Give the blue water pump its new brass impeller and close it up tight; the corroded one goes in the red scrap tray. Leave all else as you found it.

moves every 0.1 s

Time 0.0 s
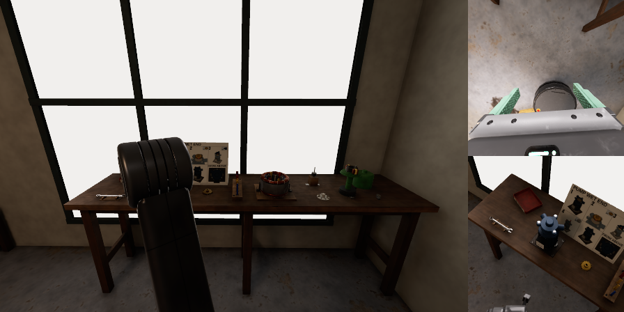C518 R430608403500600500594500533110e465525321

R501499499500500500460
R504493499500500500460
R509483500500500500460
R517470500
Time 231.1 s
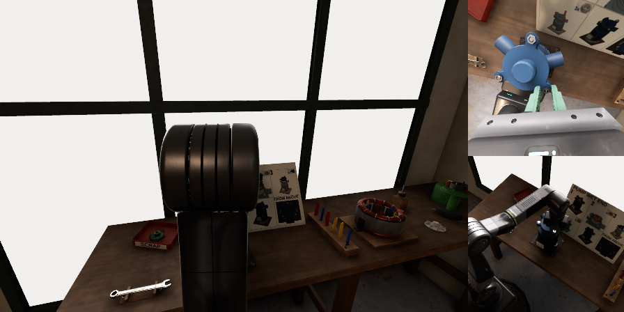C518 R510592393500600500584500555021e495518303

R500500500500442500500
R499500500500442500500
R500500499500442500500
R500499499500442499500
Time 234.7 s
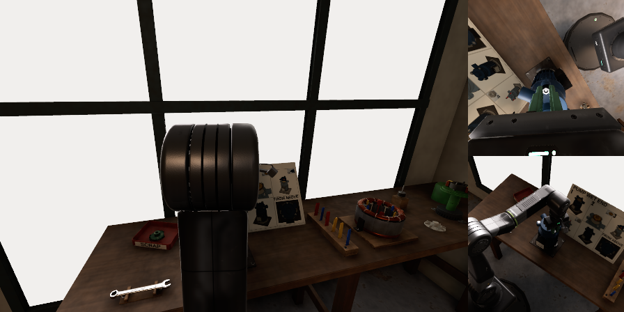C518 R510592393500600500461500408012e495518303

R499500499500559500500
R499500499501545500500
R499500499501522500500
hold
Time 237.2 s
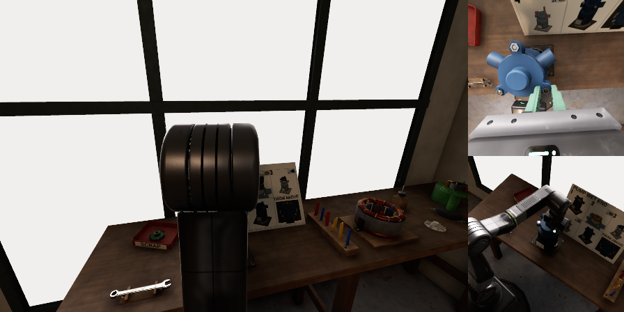C518 R510592393500600500597500525021e495518303

R499499500500442500500
R500500500500442500500
R500500499500442499500
R500500499500442499500
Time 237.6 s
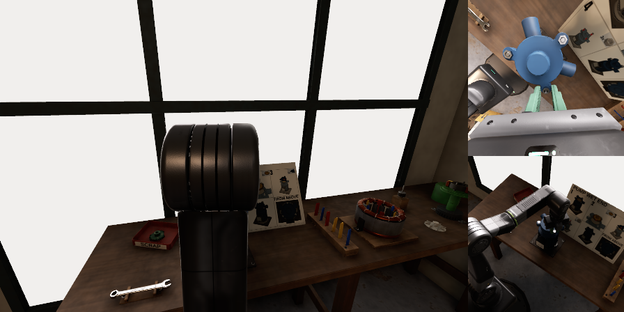C518 R510592393500600500533500594021e495518303

R500499499500442500500
R500499500500442500500
R500499499500442500500
R500500499500442500500
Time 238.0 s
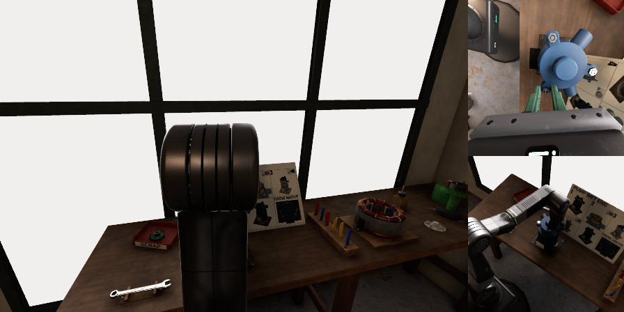C518 R510592393500600500449500586021e495518303

R500500499500446500479
R500500500500466500500
R499499500500488500500
R500499499
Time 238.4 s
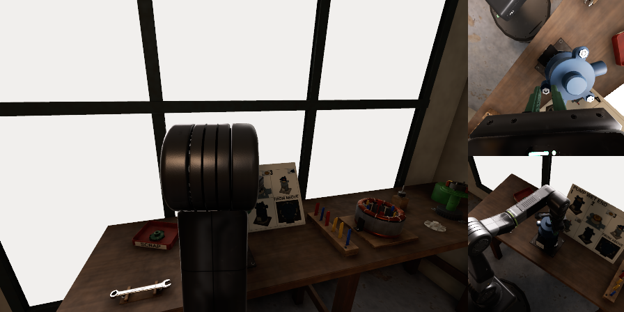C518 R510592393500600500413500549015e495518303

hold
hold
R500500499500504500500
R500500499500524500500
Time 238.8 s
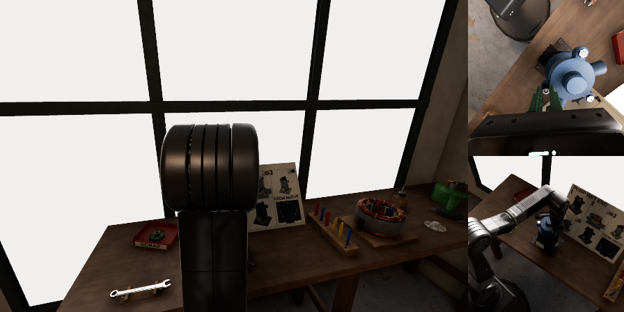C518 R510592393500600500414500551012e495518303

R500500499500546500500
R500500499501556500500
R500500499501557500500
R500500499500558500500
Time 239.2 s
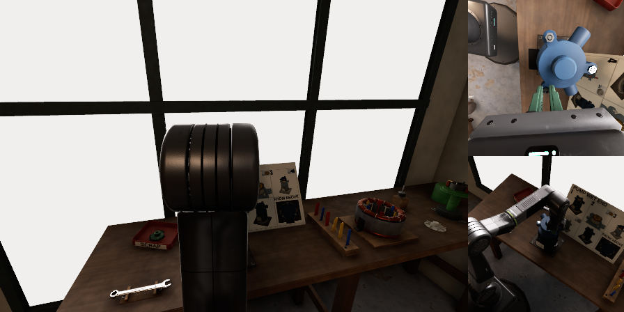C518 R510592393500600500473500596012e495518303

R500500499500558501500
R500500499500558500500
R500500499500558500500
R500500499500558500500
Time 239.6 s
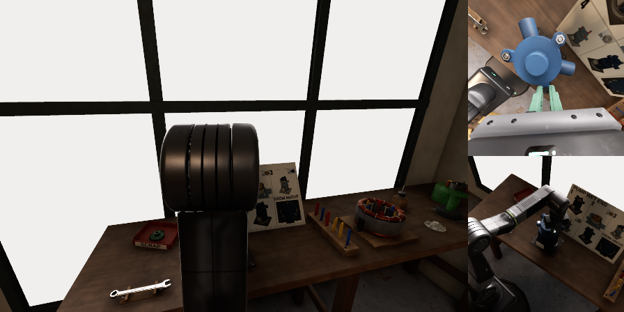C518 R510592393500600500556500583012e495518303

R500500499500558500500
R500500499500558500500
R500500499500559501500
R500500499500559501500
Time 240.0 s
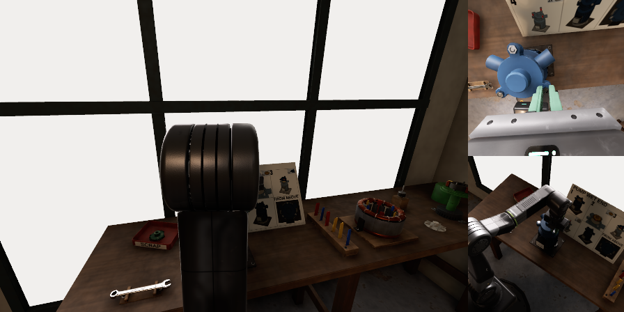C518 R510592393500600500598500521012e495518303

R500500499500558500500
R499500499500558500500
R499500499500558500500
R499500499500558500500
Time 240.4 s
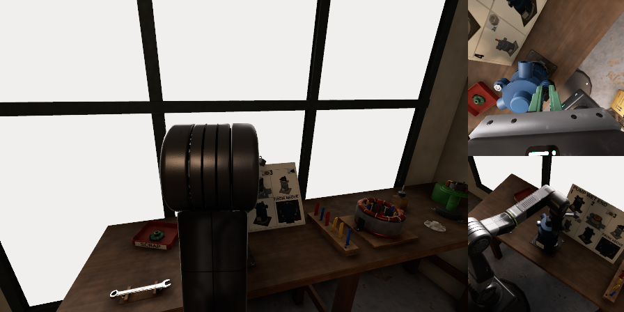C518 R510592393500600500571500430012e495518303

R499500499500558501500
R499500499500558501500
R499500499500558500500
R499500499500558500500
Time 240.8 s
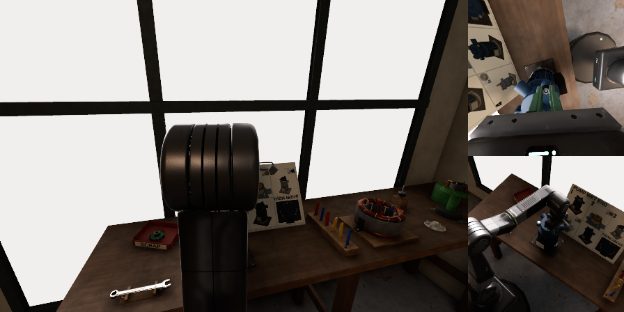C518 R510592393500600500492500400012e495518303

R499500499500558500500
R499500499500558500500
R499500499500554500500
R499500499500534500500
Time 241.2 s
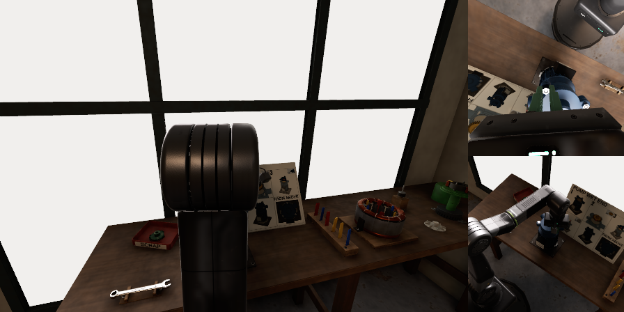C518 R510593393500600500426500433012e495518303

R499500499500513500500
hold
hold
R499500499500499500510
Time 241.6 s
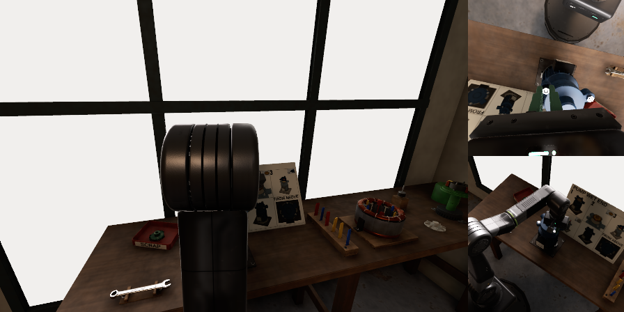C518 R510593393500600500414500450012e495518303

R499500499500499500509
hold
hold
R500499499501496500500
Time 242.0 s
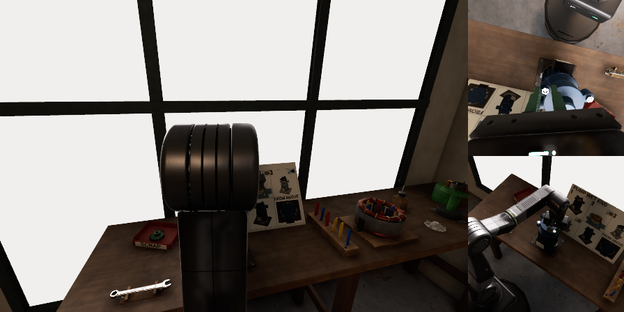C518 R510593393500600500414500449021e495518303

R500499499501476500500
R500499500500454500500
R500500500500444500500
R500500499500442500500
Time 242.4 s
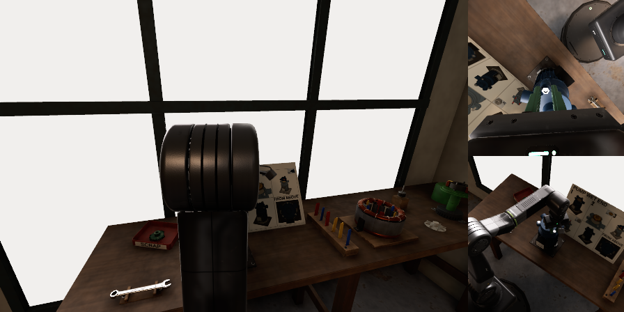C518 R510593393500600500465500406021e495518303

R500499499500442500500
R500499500500442500500
R500499500500441500500
R500500499500441500500
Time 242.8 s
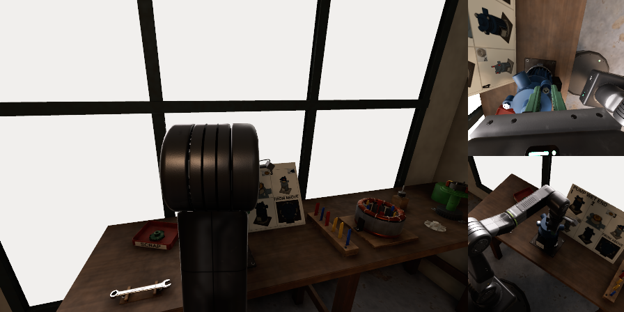C518 R510592393500600500550500413021e495518303

R500500499500442500500
R500499499500442499500
R500499499500442499500
R500499499500442500500
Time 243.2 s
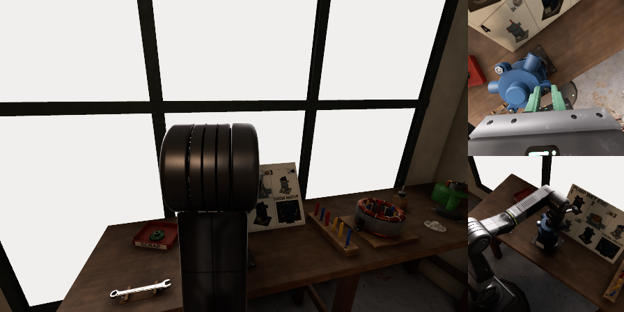C518 R510592393500600500598500482021e495518303

R500500500500442500500
R500500500500442500500
R500500499500442500500
R500499499500442500500
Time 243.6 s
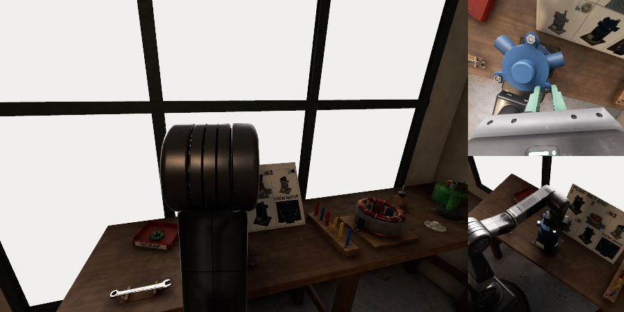C518 R510593393500600500577500563021e495518303

R500499499500442499500
R500499499500442499500
R500499499500442500500
R500499500500442500500
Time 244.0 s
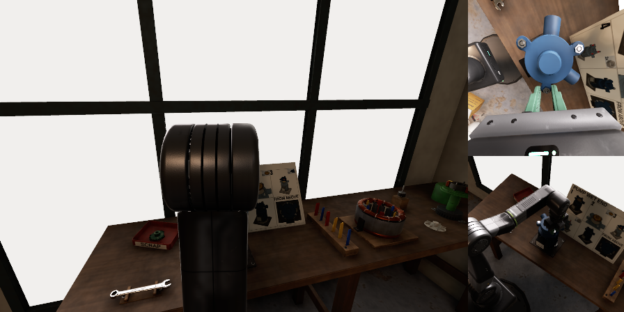C518 R510592393500600500512500599021e495518303

R500500500500442500500
R500500499500441500500
R500500499500442500500
R500499499500446500479
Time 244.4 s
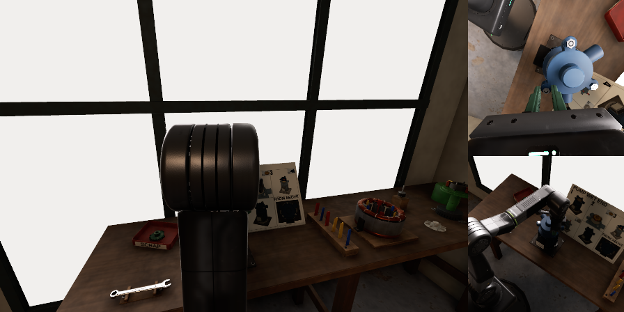C518 R510592393500600500425500566021e495518303

R499499500500466500500
R500499500501488500500
R500500499
R500500499500504500500
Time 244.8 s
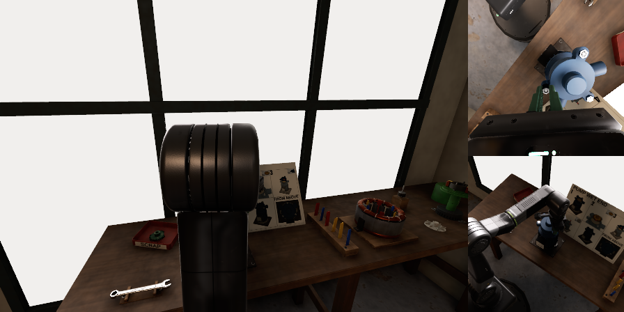C518 R510592393500600500413500550012e495518303

R500500499500524500500
R500500499500546500500
R500500499500556500500
R500500499500558500500
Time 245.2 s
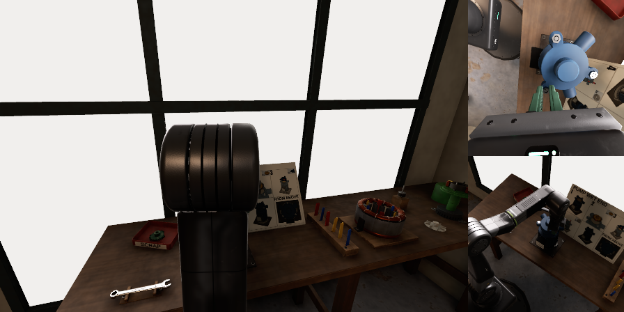C518 R510592393500600500463500593012e495518303

R500500499500558500500
R500500499500558501500
R500500499500558501500
R500500499500558500500
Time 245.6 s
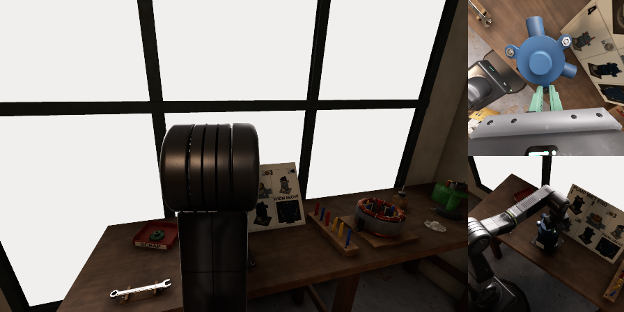C518 R510592393500600501547500588012e495518303

R500500499500559500500
R500500499500559500500
R500500499500558500500
R500500499500558501500
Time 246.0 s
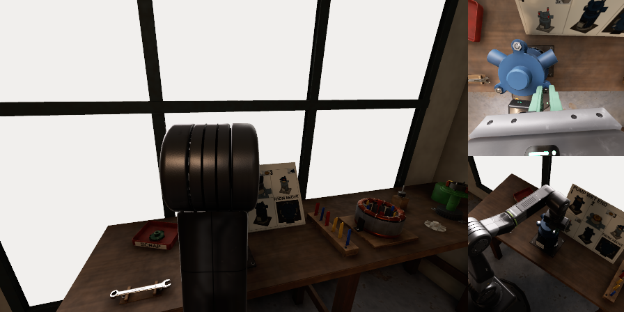C518 R510592393500600501595499531012e495518303

R500500498500558501500
R500500498500558501500
R499500498500558501500
R499500498500558500500
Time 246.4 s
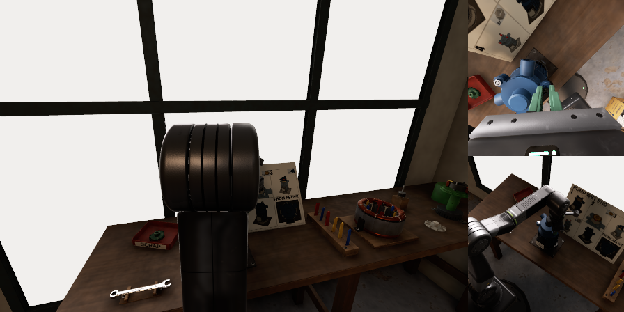C518 R510592393500600501579500438012e495518303

R499500499500558501500
R499500499500558501500
R499500499500558501500
R499500499500558501500
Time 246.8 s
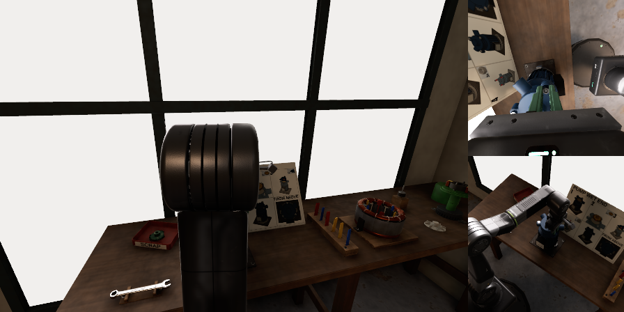C518 R510592393500600500503500400012e495518303

R499500499500558500500
R499500499500558500500
R499500499500559500500
R499500499500555501500
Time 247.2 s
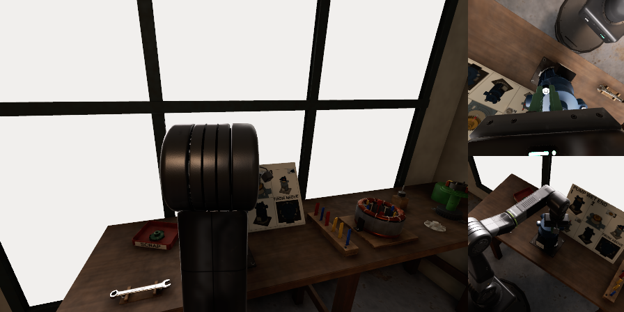C518 R510592393500600500426500433012e495518303

R499500499500534501500
R499500499500512500500
hold
hold
R499500499500499500510
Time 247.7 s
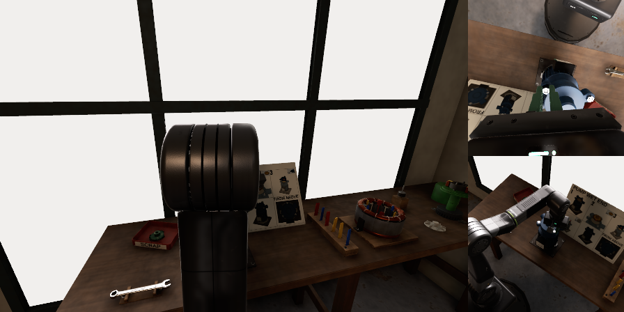C518 R510592393500600500414500449012e495518303

R499500499500499500509
hold
hold
R500499500500496500500
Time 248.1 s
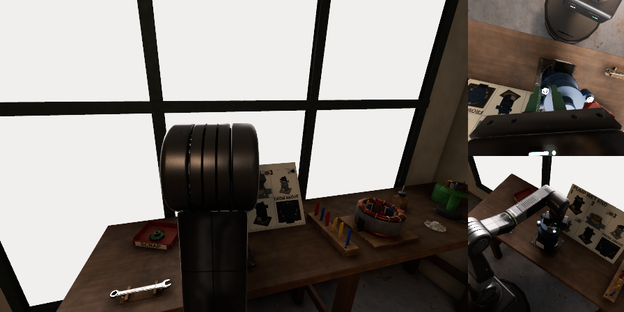C518 R510593393500600500414500448021e495518303

R500499500500476500500
R500500499500454500500
R500500499500444500500
R500499499500442500500
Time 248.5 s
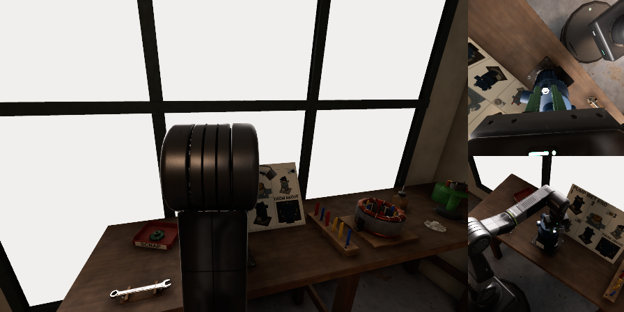C518 R510593393500600500465500406021e495518303

R500499500500442500500
R500500499500442500500
R500500499500442500500
R500499499500442500500
